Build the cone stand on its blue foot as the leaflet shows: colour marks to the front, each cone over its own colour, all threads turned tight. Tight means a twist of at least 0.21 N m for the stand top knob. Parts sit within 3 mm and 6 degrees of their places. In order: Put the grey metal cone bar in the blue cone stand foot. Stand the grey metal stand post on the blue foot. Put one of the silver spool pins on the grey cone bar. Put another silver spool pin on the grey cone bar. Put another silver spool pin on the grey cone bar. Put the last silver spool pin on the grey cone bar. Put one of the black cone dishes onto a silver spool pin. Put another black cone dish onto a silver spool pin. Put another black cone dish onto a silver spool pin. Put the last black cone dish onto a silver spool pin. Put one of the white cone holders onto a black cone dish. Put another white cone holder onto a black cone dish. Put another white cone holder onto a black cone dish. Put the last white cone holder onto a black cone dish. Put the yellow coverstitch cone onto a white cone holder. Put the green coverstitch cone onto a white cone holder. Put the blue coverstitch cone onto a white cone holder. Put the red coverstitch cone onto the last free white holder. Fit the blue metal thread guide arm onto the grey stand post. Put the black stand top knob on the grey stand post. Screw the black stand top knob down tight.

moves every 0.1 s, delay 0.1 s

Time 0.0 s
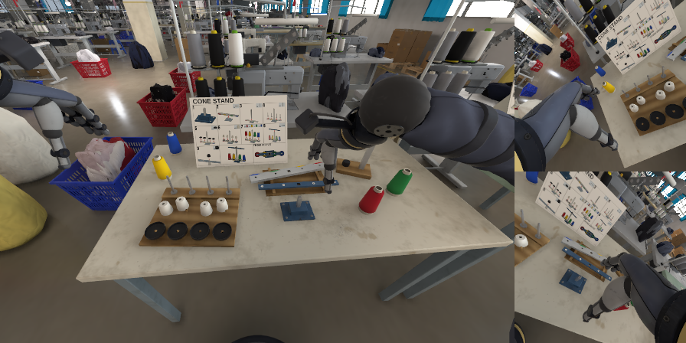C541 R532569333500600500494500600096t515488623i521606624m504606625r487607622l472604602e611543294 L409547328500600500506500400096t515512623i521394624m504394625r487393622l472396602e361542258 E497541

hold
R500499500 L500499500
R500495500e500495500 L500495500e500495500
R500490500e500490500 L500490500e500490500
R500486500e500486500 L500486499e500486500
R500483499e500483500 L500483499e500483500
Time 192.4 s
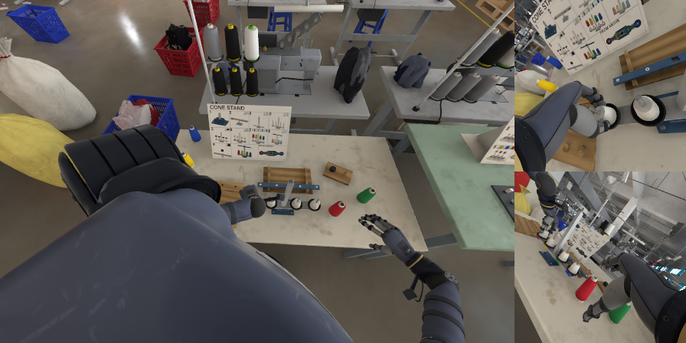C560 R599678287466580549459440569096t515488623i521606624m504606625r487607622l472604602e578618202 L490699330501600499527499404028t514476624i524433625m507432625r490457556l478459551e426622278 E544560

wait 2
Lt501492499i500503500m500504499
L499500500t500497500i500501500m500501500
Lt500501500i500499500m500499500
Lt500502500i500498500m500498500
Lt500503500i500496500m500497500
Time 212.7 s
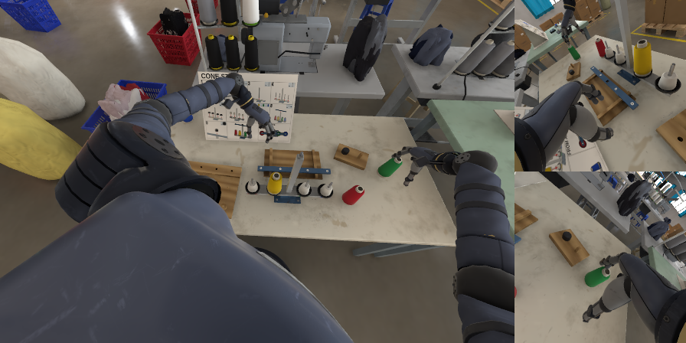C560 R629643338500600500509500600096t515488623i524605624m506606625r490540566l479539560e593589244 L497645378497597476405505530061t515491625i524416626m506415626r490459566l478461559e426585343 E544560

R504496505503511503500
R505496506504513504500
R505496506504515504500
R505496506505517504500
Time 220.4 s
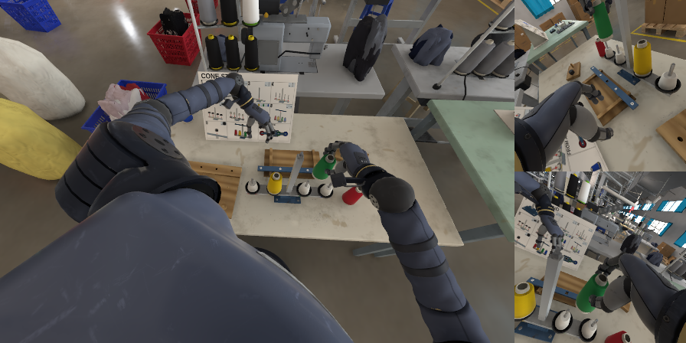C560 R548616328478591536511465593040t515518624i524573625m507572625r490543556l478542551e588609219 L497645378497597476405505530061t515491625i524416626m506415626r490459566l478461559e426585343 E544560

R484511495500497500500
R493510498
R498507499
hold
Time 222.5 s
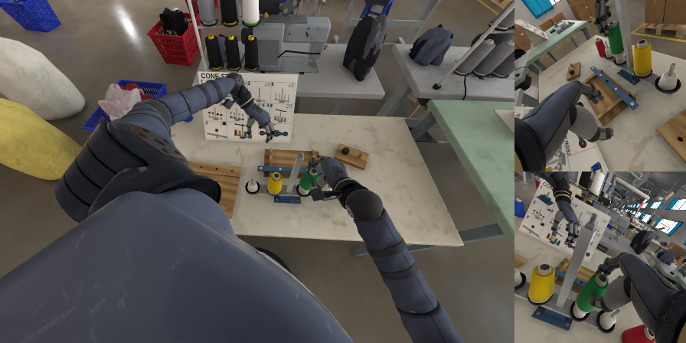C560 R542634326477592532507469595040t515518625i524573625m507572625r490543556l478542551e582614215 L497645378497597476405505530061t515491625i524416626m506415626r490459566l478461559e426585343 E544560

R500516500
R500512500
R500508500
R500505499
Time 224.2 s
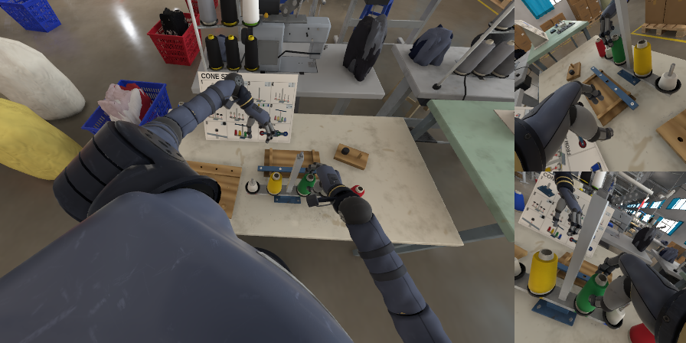C560 R542643327477592532507469595040t516518625i524573625m507572625r490543556l478542551e580616213 L497645378498597476405505530061t515491625i524416626m506415626r490459566l478461559e430595338 E544560

R500500500t500498500i500502500m500502500 L476493515502493499500e486496496
Rt500497500i500503500m500503500 L468489521502489497500
R500493500t500496500i500503500m500504500 L462485524503485496500
R500483499t500492500i500508500m500509500r500498502l500499502 L460482523504483497500
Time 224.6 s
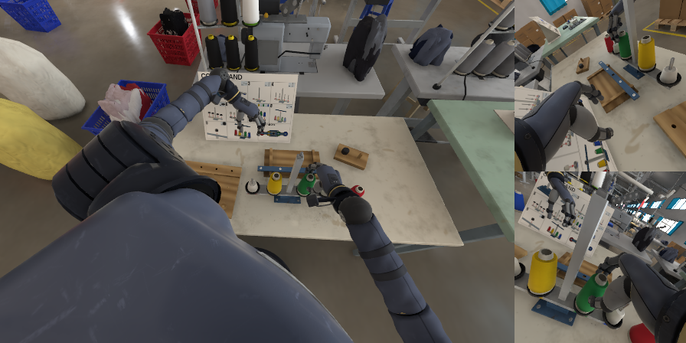C560 R542643326477592532507469595045t516515625i524576625m507575625r490543556l478542551e580616213 L485642386504598478402508517061t515491625i524416626m506415626r490459566l478461559e425594336 E544560

R502476498500499500500t499494500m500509500r500499504l500499503 L461479521505483497500
R506475497500498499500m500506500r500498507l501498506e516489504 L463479519505483497500
R517478493500496499500l500499503 L464481517504483497500
R530481487500494500500r500499503l501498504 L465481516505483497500
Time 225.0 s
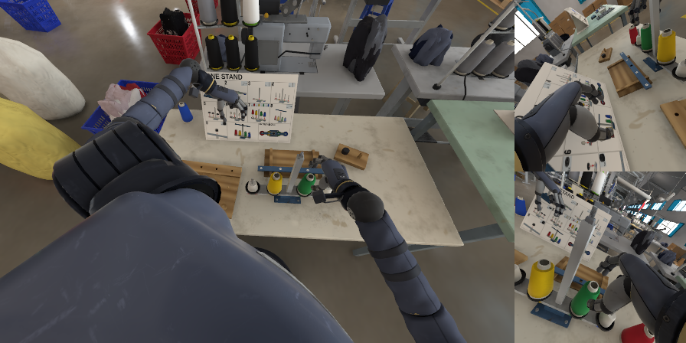C560 R544633325477592531504469595060t515509625i524583625m507584625r490541561l478540555e584613215 L469633395513598488401512492061t515491625i524416626m506415626r490459566l478461559e412588331 E544560

R542485482500492499500r500500502l501499503 L465482515505483498500
R548489479500489499500r500500502l501499503 L465482514505483499500
R550494478500487499500t500501500r500500502 L465483514505483499500
R551497479500486499500r500500502l500500501 L465485515506483499500
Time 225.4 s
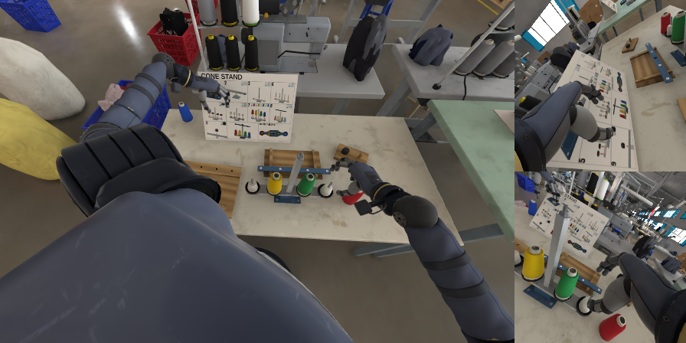C560 R562627317475593528491469595060t515509625i524584625m507584625r490541564l479539559e600601207 L453625403519598499407517468061t515491625i524416626m506415626r490459566l478461559e402586323 E544560

R552501480501485499500 L464487516506483499500
R552503481501485498500r500499501 L464488516505483499500
R551506481501485498500 L463490517505483500500
R550508481501484499500 L462492518506483501500
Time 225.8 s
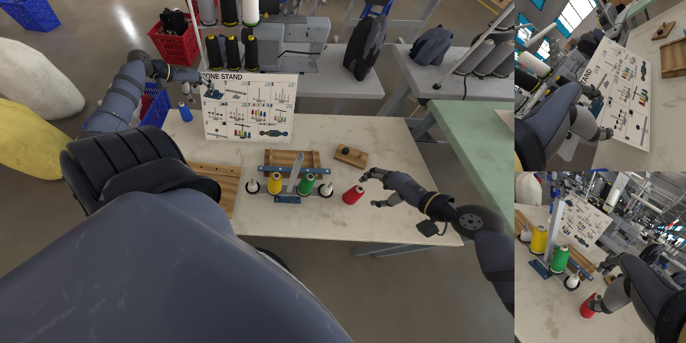C560 R585628308472593523469469590059t515509625i524584625m507584625r490540566l479539559e610587198 L437619410519597513419523446061t515491625i524416626m506415626r490459566l478461559e399587317 E544560

R546512482501485499500 L461496520506483501500e495499494
R541514484501487499500 L460500522506483501500
R531515487501491499500 L460507524506483502500
R520514492501494499500 L462515526505483502500
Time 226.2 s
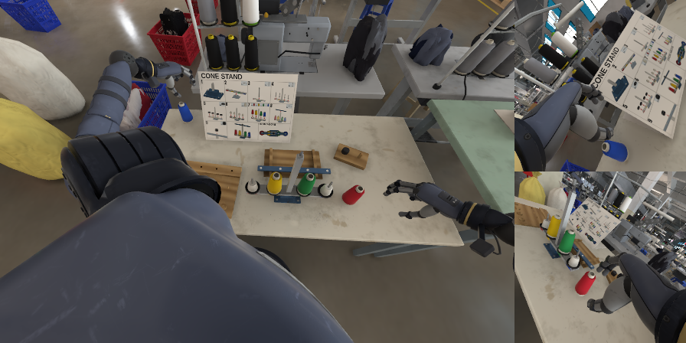C560 R604633300469593519451467581059t515509625i524584625m507584625r490540566l479539559e610587199 L420617420513596526435528429061t515491625i524416626m506415626r490459566l478461559e397587315 E544560

R510513496500496499500 L466524527505484502500
R504509499 L472533526505485502500
R501505500 L481537522504487502500
L489538516504490503500
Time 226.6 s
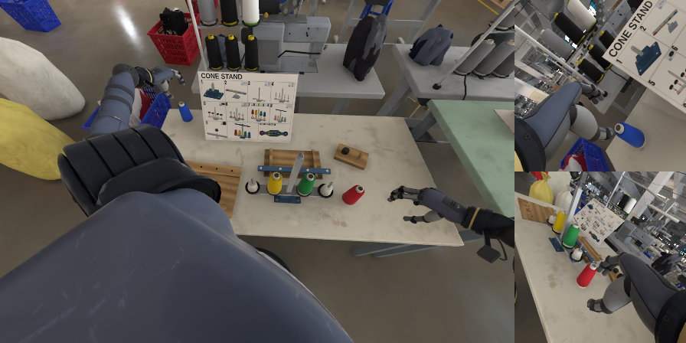C560 R608638299469593518447467578059t515509625i524584625m507584625r490540566l479539559e609589201 L405629432504594534453532418061t515491625i524416626m506415626r490459566l478461559e401589318 E544560

R500501499 L495532510503493502500
L498524505502495501500
L500516502501497501500
L501511500
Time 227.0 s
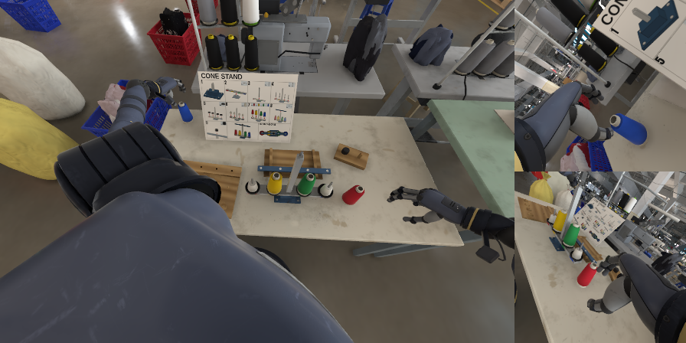C560 R608638298469593518447468579059t515509625i524584625m507584625r490540566l479539559e609589201 L402641436499593537460534415061t515491625i524416626m506415626r490459566l478461559e408594322 E544560

L501505500
hold
L500500500
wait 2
L500501500
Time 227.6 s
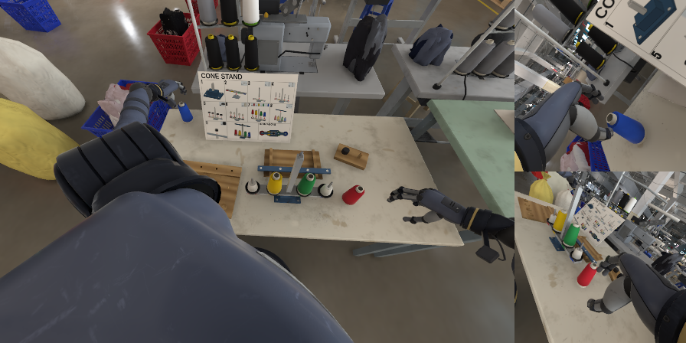C560 R608638298469593518447468579059t515509625i524584625m507584625r490540566l479539559e609589201 L403643436498593537461534415061t515491625i524416626m506415626r490459566l478461559e409595322 E544560

L500507500
L499515501
L500519501
L500519501
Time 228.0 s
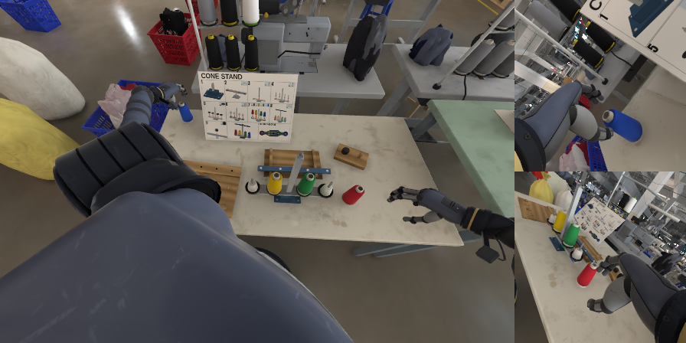C560 R608638298469593518447468579059t515509625i524584625m507584625r490540566l479539559e609589201 L402649436498593537460534415061t515491625i524416626m506415626r490459566l478461559e412596324 E544560

L500516500
L500511500
L500507500
L500504500
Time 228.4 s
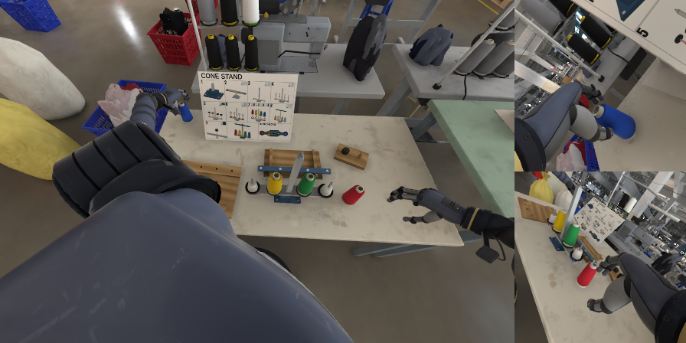C560 R608638298469593518447468579059t515509625i524584625m507584625r490540566l479539559e609589201 L402654436498593537460534415061t515491625i524416626m506415626r490459566l478461559e415596327 E544560

hold
L500501500
L500500500
hold
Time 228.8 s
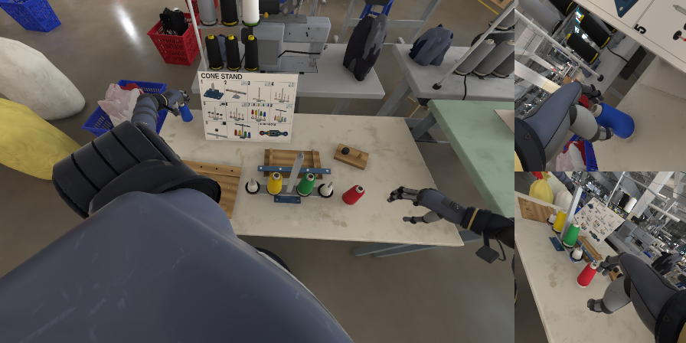C560 R608638298469593518447468579059t515509625i524584625m507584625r490540566l479539559e609589201 L402655436498593537460534414061t515491625i524416626m506415626r490459566l478461559e416596327 E544560

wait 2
Lt500497500i500504500m500505500
hold
Li500504500m500505500
Lt500497500i500505500m500505500
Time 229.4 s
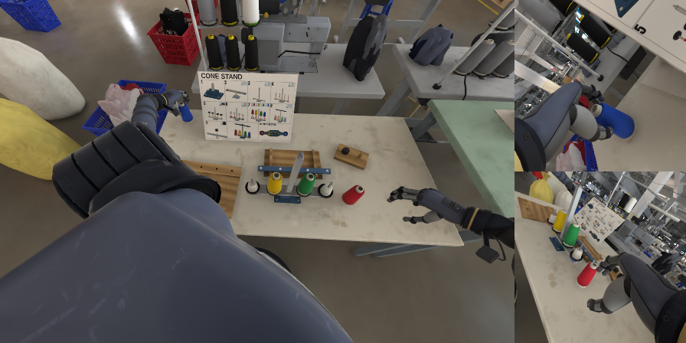C560 R608638298469593518447468579059t515509625i524584625m507584625r490540566l479539559e609589201 L402655436498593537461534415055t515489625i524419626m506420626r490459566l478461559e416596327 E544560

Lt500496500i500505500m500506500
Li500506500m500506500
Lt500496500i500506500m500506500
Lt500496500i500506500m500506500
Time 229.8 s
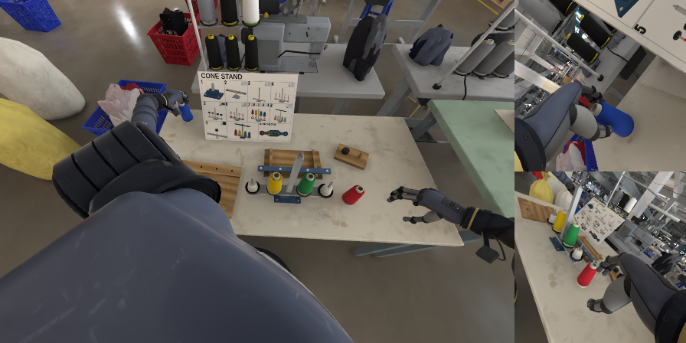C560 R608638298469593518447468579059t515509625i524584625m507584625r490540566l479539559e609589201 L402655436498593537460534415046t515486625i524425626m506426626r490459566l478461559e416596327 E544560

Lt500500499i500506500m500501500
Lt500496499i499503499m500502499
Lt501490498i499504498m500504498r500500498l501499499
Lt501483498i499505499m500507498r500500497l501499497
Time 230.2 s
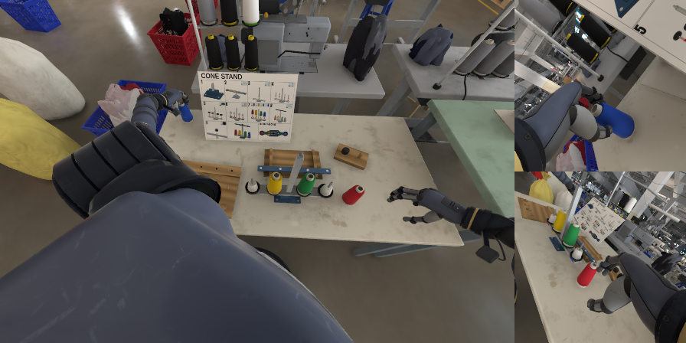C560 R608638298469593518447468579059t515509625i524584625m507584625r490540566l479539559e609589201 L402655436498593537460534415043t515486624i524429626m506428626r490459566l478461559e416596327 E544560

L500494499i499506499
L500484498500501500500t501484498i499508499m500507498r500500497
L502475492500504500500t501485498i499509498m500508498r500500497l500500498
L506467483501508500500i499509498m500508498l500500498e473497474
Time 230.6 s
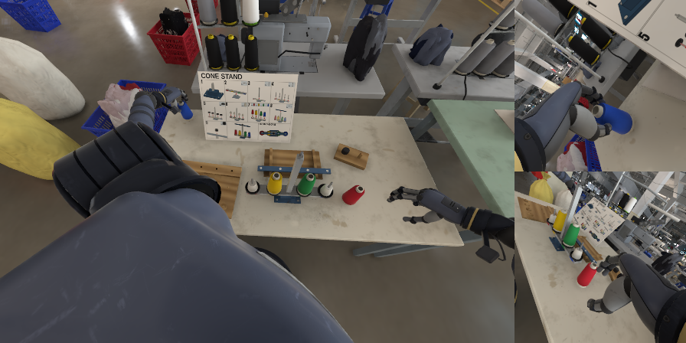C560 R608638298469593518447468579059t515509625i524584625m507584625r490540566l479539559e609589201 L402650435499593537459534415038t515482624i524429625m506430625r490459562l479460556e414596325 E544560

L512465473500511500500r500500497l500500498e470497467
L519466466500513500500l500499498e474498466
L524470464500514499500r500499497l500499498
L527473464500515499500
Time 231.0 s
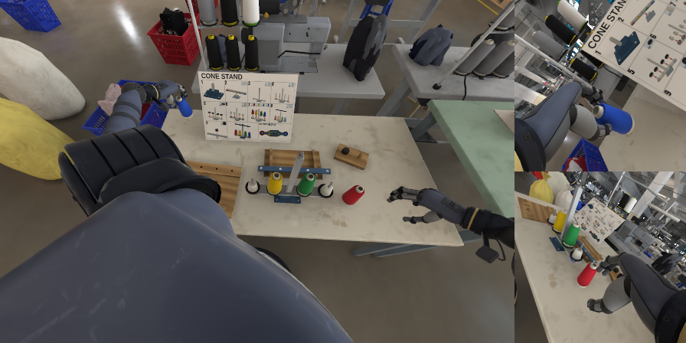C560 R608638298469593518447468579059t515509625i524584625m507584625r490540566l479539559e609589201 L409636423504593538445534423038t515483624i524430625m506431625r490459559l479460554e402596312 E544560

L530475464499516499500r500499498l500499498
L532477465499517499500
L534479466500518499500
L536480467500518499500t501484497r499499499
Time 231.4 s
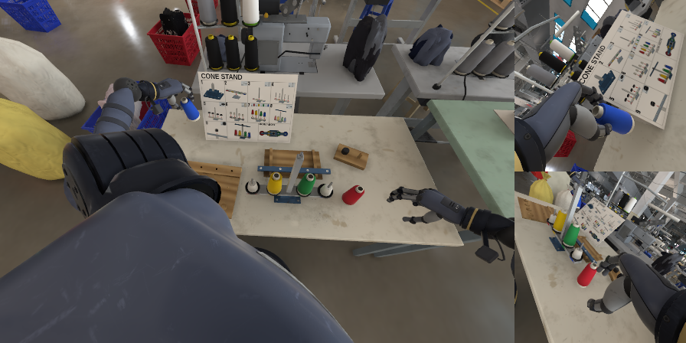C560 R608638298469593518447468579059t515509625i524584625m507584625r490540566l479539559e609589201 L423626408514593535429534439038t515483624i524430625m506431625r490458557l478458552e397596301 E544560

L537482469499518499500
L537483471499519500500e495495496
L538484472500519500500e495495500
L538484473500519499500e498496503
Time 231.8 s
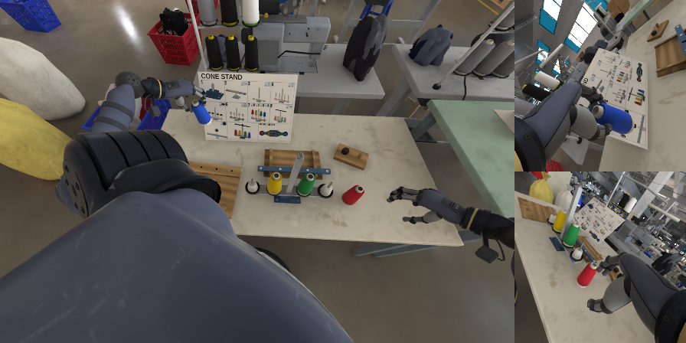C560 R608638298469593518447468579059t515509625i524584625m507584625r490540566l479539559e609589201 L439618394522593530414533460038t515483624i524430625m506430625r490458556l478458551e394595296 E544560

L538485474499519499500e500497506
L539486475499519499500e500496510
L539488476500519499500e501496512
L539488478500519499500e502495515
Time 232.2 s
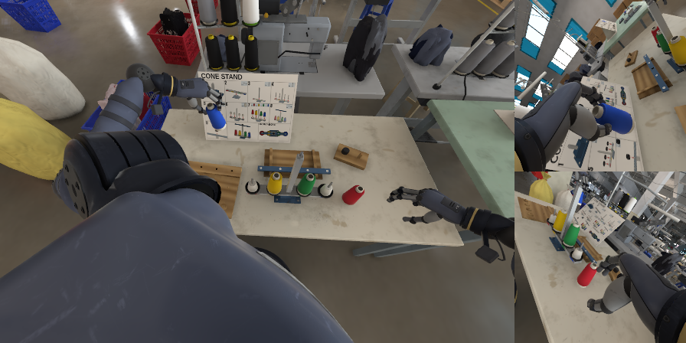C560 R608638298469593518447468579059t515509625i524584625m507584625r490540566l479539559e609589201 L457612382530593522407533486038t515483624i524430625m506430625r490458556l478458551e394593299 E544560

L539489478500519499500e503494518
L539490478500518500500
L540490479500518500500
L540492479499518499500
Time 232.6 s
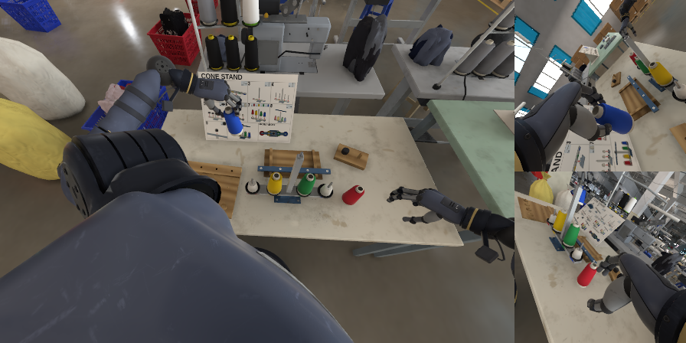C560 R608638298469593518447468579059t515509625i524584625m507584625r490540566l479539559e609589201 L474607372535593513406533512038t515483624i524430625m506430625r490458556l478458551e395590306 E544560

L541492479499518499500
L542493479500519499500e510486532
L543494479500519499500
L544495479500518499500
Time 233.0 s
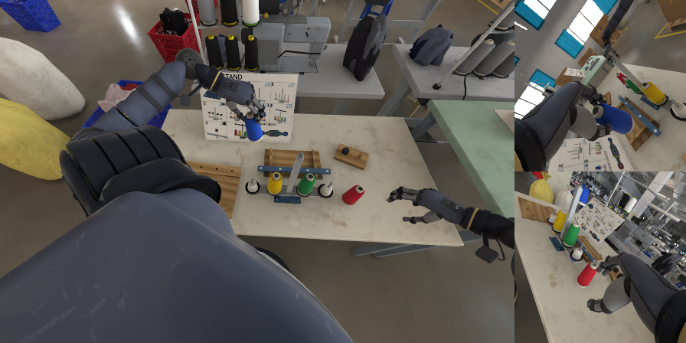C560 R608638298469593518447468579059t515509625i524584625m507584625r490540566l479539559e609589201 L493604362537593502414534538038t515483624i524430625m506430625r490458556l478458551e399585319 E544560

L544495480500517500500
L544497480500517500500
L544498480500517499500
L547500479500518498500
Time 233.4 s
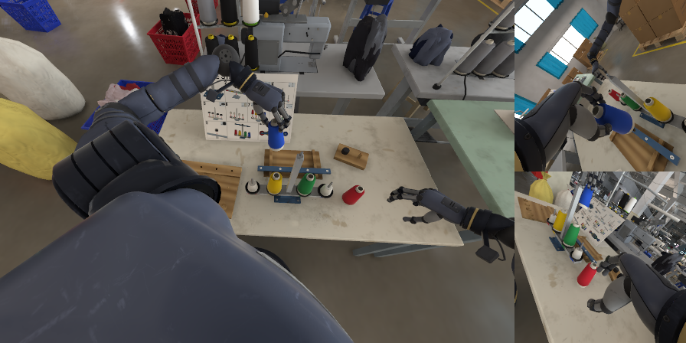C560 R608638298469593518447468579059t515509625i524584625m507584625r490540566l479539559e609589201 L514603351535593491429533562038t515483624i524430625m506430625r490458556l478458551e415583337 E544560

L549501478500518499500
L549503477500517499500
L548506477500516499500
L547509477500516500500
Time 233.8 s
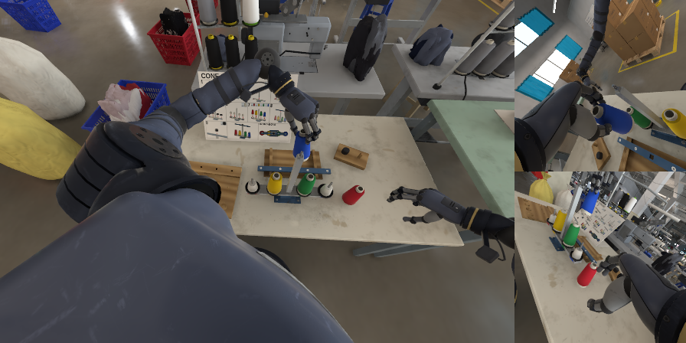C560 R608638298469593518447468579059t515509625i524584625m507584625r490540566l479539559e609589201 L533604342533593482446534577038t515483624i524430625m506430625r490458556l478458551e434590343 E544560

L546511477500515500500
L545515476500514499500
L541519477500512499500
L534521480500510500500
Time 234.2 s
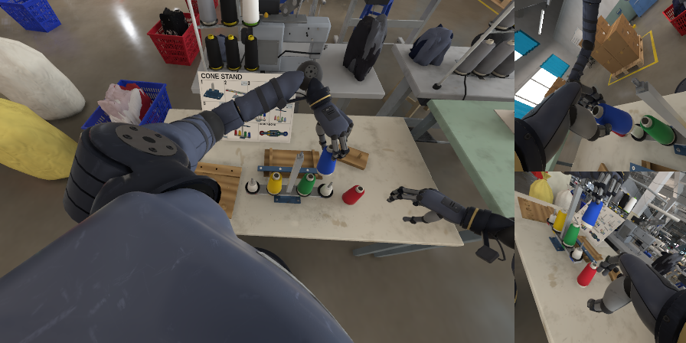C560 R608638298469593518447468579059t515509625i524584625m507584625r490540566l479539559e609589201 L552610332528593475465534587038t515483624i524430625m506430625r490458556l478458551e460595343 E544560

L524521485500508500500
L514518490500505499500
L507514495500503499500
L502509498
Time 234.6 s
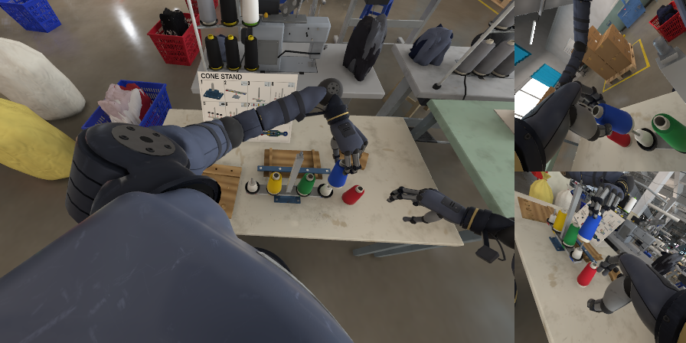C560 R608638298469593518447468579059t515509625i524584625m507584625r490540566l479539559e609589201 L562619326526592472474535590038t515483624i524430625m506430625r490458556l478458551e473597340 E544560

L500505500
hold
hold
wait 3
L500499500503500502500
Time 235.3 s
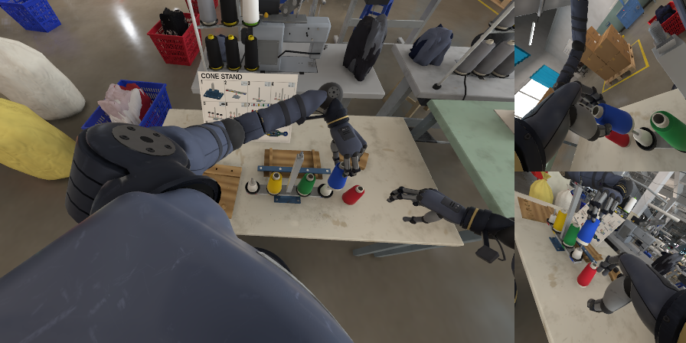C560 R608638298469593518447468579059t515509625i524584625m507584625r490540566l479539559e609589201 L562621326526592472475535590038t515483624i524430625m506430625r490458556l478458551e474598339 E544560

L500499499506500503500
L501498499507500503500
L501498499506500503500
L501498499506500503500
